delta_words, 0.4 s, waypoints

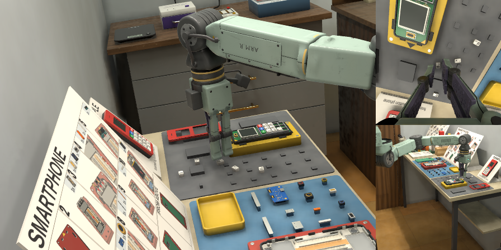R -2 457 930, 1 100 0, 40 0 -92, 15. Base. Camera 1259, -6 39 92, 99 14 0

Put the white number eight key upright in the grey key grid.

R down 19 cw 1 tipleft 1 B500500500
